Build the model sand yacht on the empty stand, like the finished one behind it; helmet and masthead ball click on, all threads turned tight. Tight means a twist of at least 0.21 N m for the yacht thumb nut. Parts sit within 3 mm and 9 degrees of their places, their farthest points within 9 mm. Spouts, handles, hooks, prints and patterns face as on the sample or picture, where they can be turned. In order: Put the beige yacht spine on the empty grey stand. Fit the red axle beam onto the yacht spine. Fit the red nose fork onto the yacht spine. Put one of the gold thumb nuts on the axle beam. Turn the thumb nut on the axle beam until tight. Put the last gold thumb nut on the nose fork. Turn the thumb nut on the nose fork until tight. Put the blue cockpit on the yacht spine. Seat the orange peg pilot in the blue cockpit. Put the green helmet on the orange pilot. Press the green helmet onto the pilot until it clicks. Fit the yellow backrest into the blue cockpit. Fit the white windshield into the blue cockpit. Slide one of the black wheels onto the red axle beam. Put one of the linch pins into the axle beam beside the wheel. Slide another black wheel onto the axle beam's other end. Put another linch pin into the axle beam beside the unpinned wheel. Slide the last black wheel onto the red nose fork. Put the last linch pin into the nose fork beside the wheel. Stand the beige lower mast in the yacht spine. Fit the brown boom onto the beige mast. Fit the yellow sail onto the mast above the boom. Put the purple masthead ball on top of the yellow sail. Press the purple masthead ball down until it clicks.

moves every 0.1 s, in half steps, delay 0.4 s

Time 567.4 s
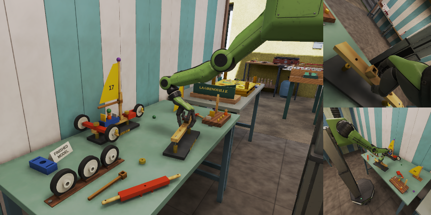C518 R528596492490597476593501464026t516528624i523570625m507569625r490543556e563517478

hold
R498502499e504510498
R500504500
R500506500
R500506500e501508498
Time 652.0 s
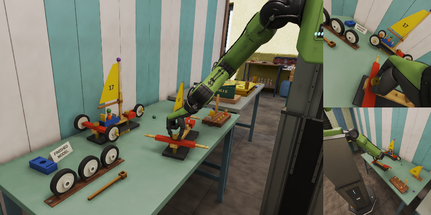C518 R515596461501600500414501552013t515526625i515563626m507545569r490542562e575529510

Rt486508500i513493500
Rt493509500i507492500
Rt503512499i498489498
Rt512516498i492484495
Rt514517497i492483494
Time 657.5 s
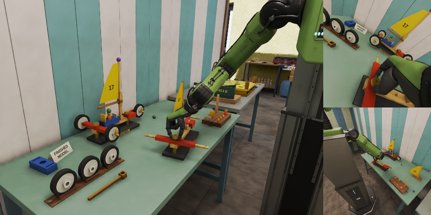C518 R515596462502600500414502552011t512528625i520562626m507545569r490542562e575529510

Rt498498500i502503500
Rt493500500i508501500
Rt487504500i512497500
Rt486507500i513493500
Rt491508500i508493500
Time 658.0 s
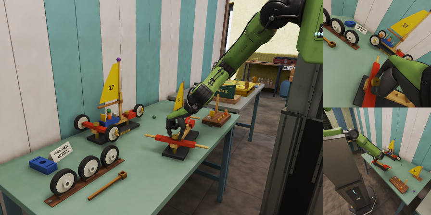C518 R515596461501600500414502552016t515524624i515566625m507545569r490542562e575529510

Rt501511499i500490498
Rt510515499i493485496
Rt514517497i492483494
Rt515511499i493487496
Rt515511498i493487495
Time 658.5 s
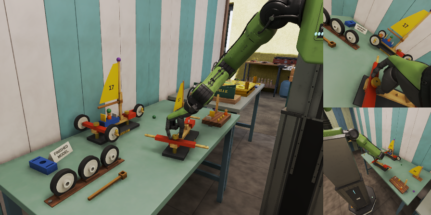C518 R515596461502600500414502552007t499531625i531560626m507545569r490542562e575529510

Rt515512497i493487494
Rt514514496i493486493
Rt514515495
Rt514517494i494485493
Rt513519494
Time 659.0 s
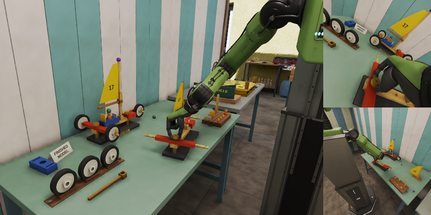C518 R515596461501600500414501552005t504532625i526559626m507545569r490542562e575529510

hold
Ri499483494
Rt502500499i497502500
Rt501497499i499505500
Rt499496499
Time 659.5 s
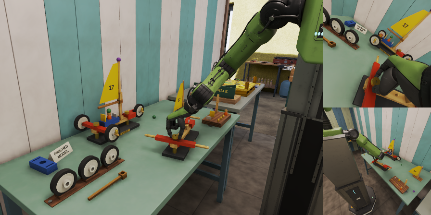C518 R515596462502600500414502552011t513527625i518562626m507545569r490542562e575529510

Rt495498500i505503500
Rt489502500i510499500
Rt486506500i514495500
Rt488508500i512493500
Rt497510500i504491499
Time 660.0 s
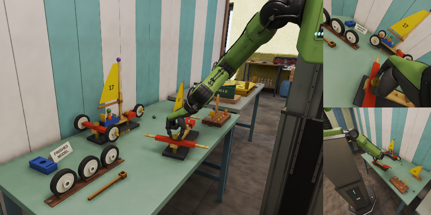C518 R515596461501600500414502552017t515524624i516567625m507545569r490542562e575529510

Rt507514499i495486497
Rt513517497i491483494
Rt515512498i492486495
Rt515511498i493487495
Rt515512498
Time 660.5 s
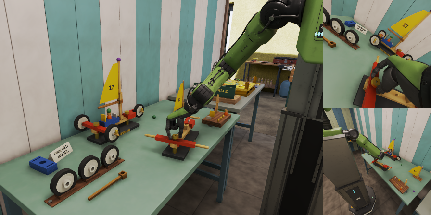C518 R515596461502600500414502552004t500532625i531559625m507545569r490542562e575529510

Rt515513497i493486494
Rt515515496
Rt515516495i493485493
Rt514518494
Ri496483493
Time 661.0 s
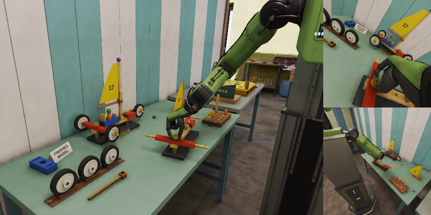C518 R515596461501600500414502552005t504531625i527559626m507545569r490542562e575529510

Rt511521493
Rt503501499i497501500
Rt502499499i499504500
Rt500497499i499505500
Rt498498500i503503500
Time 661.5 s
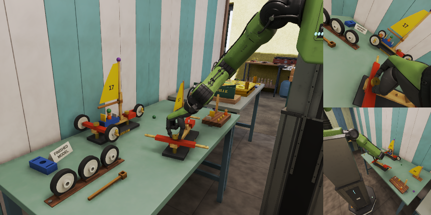C518 R515596461501600500414501552012t512527625i518562626m507545569r490542562e575529510

Rt491500500i508500500
Rt486505500i513496500
Rt486508500i513493500
Rt493509500i507492499
Rt503512499i498489497
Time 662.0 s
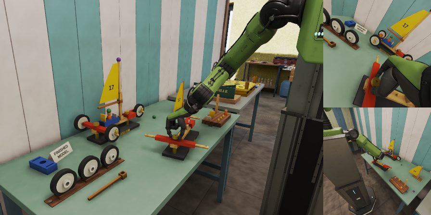C518 R515596461502600500414502552018t514523625i517568626m507545569r490542562e575529510

Rt512516498i492484495
Rt514517497i491483494
Rt515511499i493487496
Rt515512498i493487495
Rt516512497i494486494
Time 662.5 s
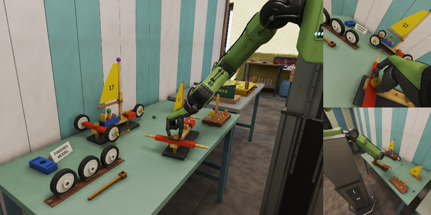C518 R515596461502600500414502552003t500533625i529558625m507545569r490542562e575529510

Rt515514496i494486494
Rt515516495i494485493
Rt514518494
Rt513519494i496483493
Rt512520493
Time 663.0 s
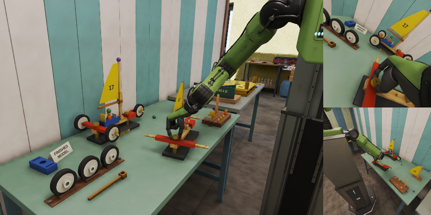C518 R515596461501600500414501552007t505530625i525560626m507545569r490542562e575529510

hold
Rt503500500i498502500
Rt501497500i499505500
Rt499497500i500505500
Rt495499500i506502500
